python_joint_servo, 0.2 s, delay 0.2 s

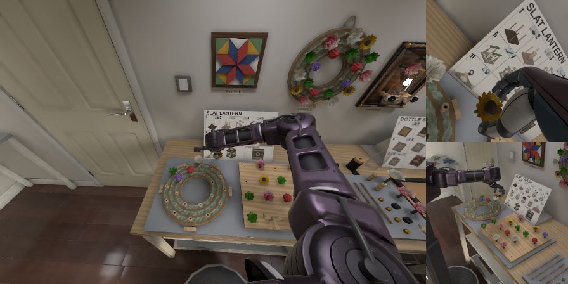R joints 83 47 -111 96 42 -72 94, 545 -268 166, -7 -12 -99, 86 -51 0, 47, tips 13 9 105, 20 69 106, 5 69 105, -8 35 49, -18 34 45. Torso joints 785. Base. Head -26 44. Camera 125 -39 710, 65 -31 -70, -44 -90 0
arm.servo_j([1.454, 0.827, -1.935, 1.669, 0.734, -1.249, 1.642])
arm.gripper.move(0.047)
arm.move_thumb(0.013, 0.009, 0.105)
arm.move_index(0.020, 0.069, 0.106)
arm.move_middle(0.005, 0.069, 0.105)
arm.move_ring(-0.008, 0.035, 0.049)
arm.move_little(-0.018, 0.034, 0.045)
torso.move(0.785)
base.move(0.000, 0.000, 0.000)
head.move(-0.452, 0.768)

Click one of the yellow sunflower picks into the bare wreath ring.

arm.servo_j([1.362, 0.691, -1.921, 1.513, 0.703, -1.211, 1.679])
arm.gripper.move(0.032)
arm.move_thumb(0.012, 0.016, 0.105)
arm.move_index(0.020, 0.066, 0.105)
arm.move_middle(0.005, 0.065, 0.105)
arm.move_ring(-0.008, 0.035, 0.050)
